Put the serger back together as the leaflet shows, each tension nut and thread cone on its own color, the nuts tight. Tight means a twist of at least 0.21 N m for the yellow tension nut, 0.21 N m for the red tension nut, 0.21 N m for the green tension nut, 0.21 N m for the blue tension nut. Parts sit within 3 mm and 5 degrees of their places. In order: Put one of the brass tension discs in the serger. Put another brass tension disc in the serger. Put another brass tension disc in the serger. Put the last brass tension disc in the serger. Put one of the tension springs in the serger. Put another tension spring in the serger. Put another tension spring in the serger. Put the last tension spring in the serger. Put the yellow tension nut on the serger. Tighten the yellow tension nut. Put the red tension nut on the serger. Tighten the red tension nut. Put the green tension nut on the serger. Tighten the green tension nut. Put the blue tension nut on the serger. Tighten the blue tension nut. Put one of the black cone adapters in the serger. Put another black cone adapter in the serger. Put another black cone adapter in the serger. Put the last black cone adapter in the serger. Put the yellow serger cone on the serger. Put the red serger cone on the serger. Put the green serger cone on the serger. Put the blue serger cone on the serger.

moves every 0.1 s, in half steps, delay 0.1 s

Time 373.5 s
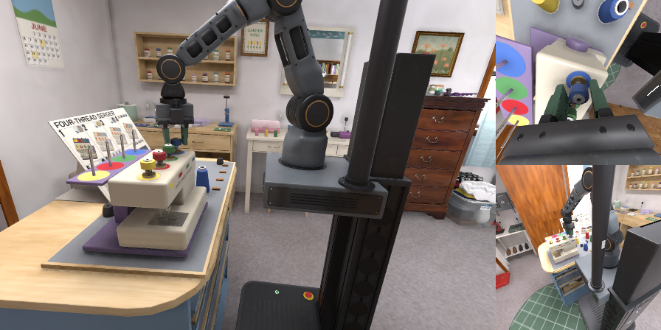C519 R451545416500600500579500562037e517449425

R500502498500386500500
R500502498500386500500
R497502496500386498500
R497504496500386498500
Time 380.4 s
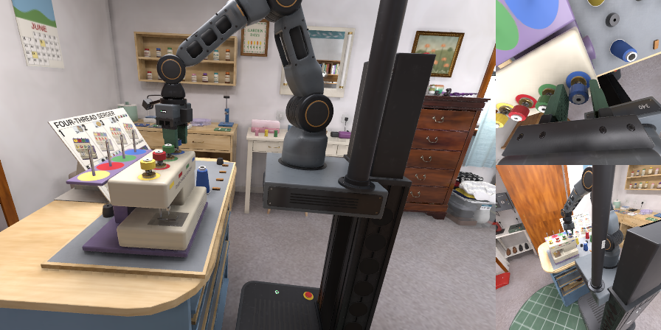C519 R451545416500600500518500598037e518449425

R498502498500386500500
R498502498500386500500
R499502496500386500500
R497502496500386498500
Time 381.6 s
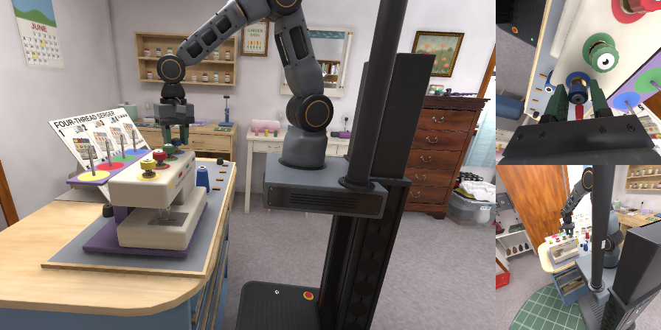C519 R451545416500600500433500426037e517449425

R499502496500386500500
R500502498500392498479
R500504498500428498500
R497504496500474500500
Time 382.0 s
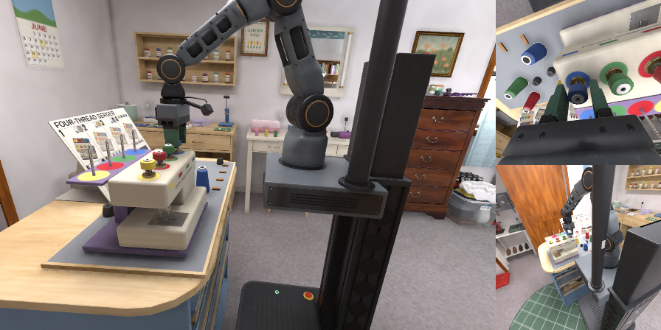C519 R451545416500600500498500400037e517449425

R497504496500536500500
R497502496500586500500
R499502496500610500500
R499502496500614500500
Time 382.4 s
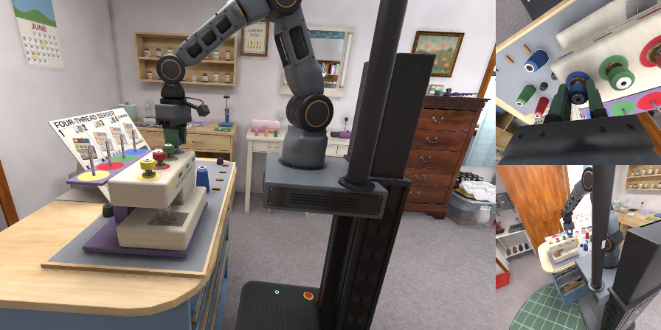C519 R451546416500600500461500408028e517449425

R499502496502614500500
R497502496502612500500
R497502496500612500500
R497502496500614500500
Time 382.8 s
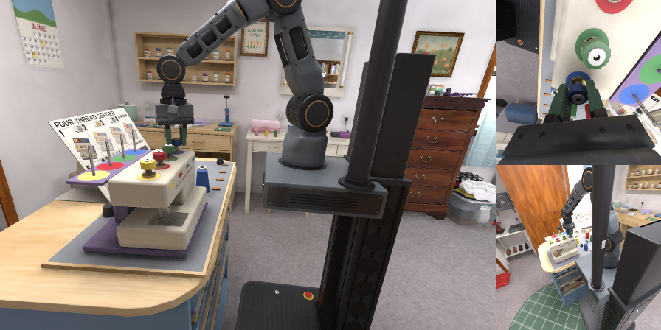C519 R451546416500600500406500466028e517449425

R497502496502614500500
R497502496502616500500
R497502496500616500500
R497502496500614500500
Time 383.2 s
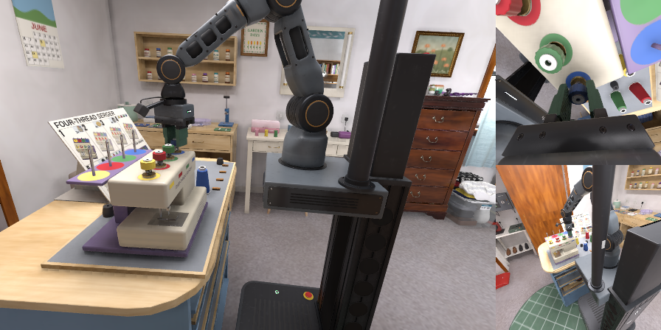C519 R451546416500600500412500547028e517449425

R497502496500612500500
R497502496502614500500
R497502496502616500500
R497502496502614500500
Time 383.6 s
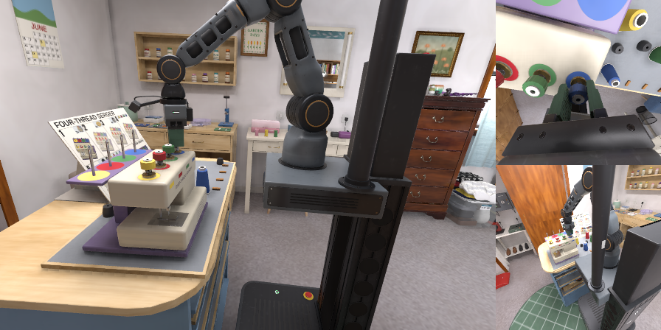C519 R451546416500600500474500597028e517449425

R497502496502614500500
R497502496502614500500
R497502496502614500500
R497502496502614500500
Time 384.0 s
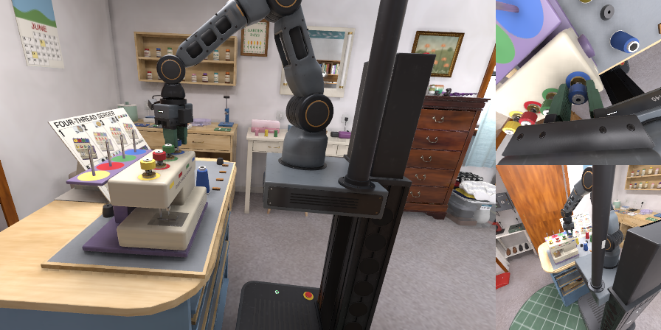C519 R451546416500600500562500578028e517449425

R497502496502614500500
R497502496502614500500
R497502496502614500500
R497502496500614500500
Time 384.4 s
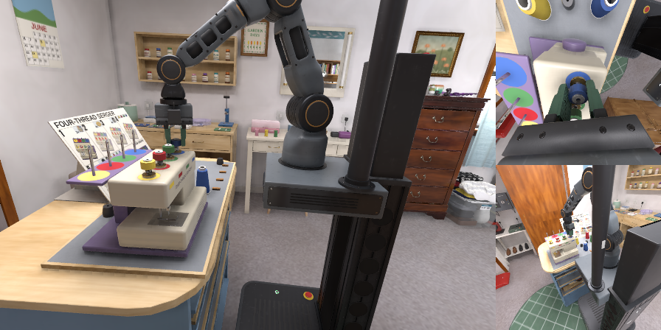C519 R451546416500600500598500517028e517449425

R497502496500614500500
R497502496500616500500
R497502496502616500500
R497502496502608500510
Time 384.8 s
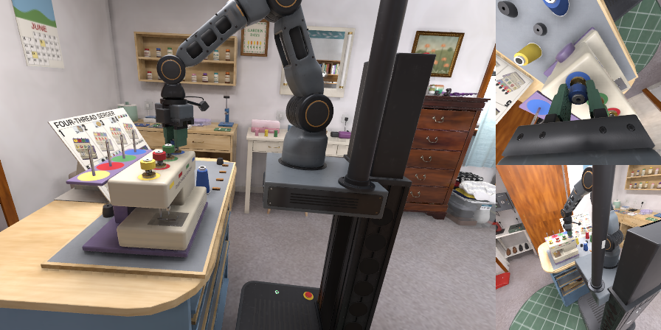C519 R451546416500600500572500431027e517449425

R497502496502572500500
R497502496500534500500
R499504496500510500500
hold
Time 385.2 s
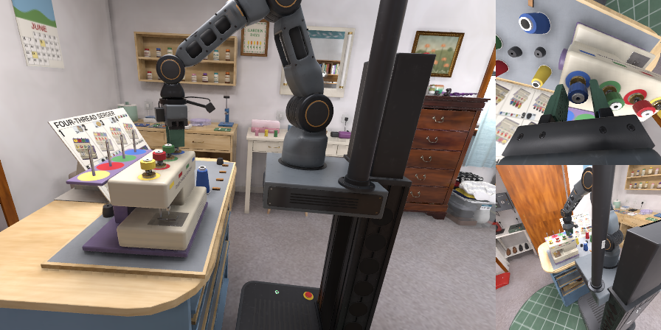C519 R450546416500600500545500411037e517449425

R500502498
hold
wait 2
R497504496500454500500
R497504496500408500500
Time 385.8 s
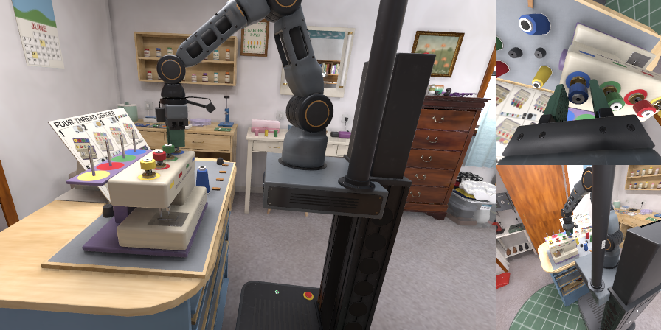C519 R451546416500600500547500412037e517449425

R499502496500388500500
R499502496500386500500
R500502498500386498500
R498502498500386498500
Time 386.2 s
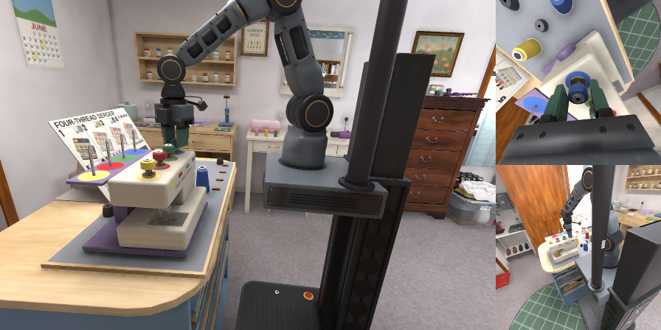C519 R451546416500600500597500474037e517449425

R497502496500388500500
R497504496500388500500
R499504496500386500500
R498502498500386498500
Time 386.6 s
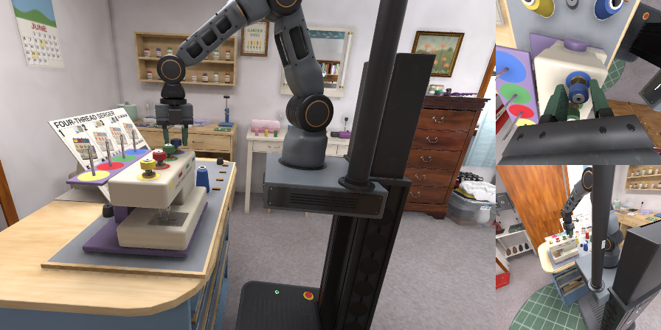C519 R451546416500600500585500553037e517449425

R500502498500386498500
R498502498500386500500
R499504496500386500500
R499502496500386500500
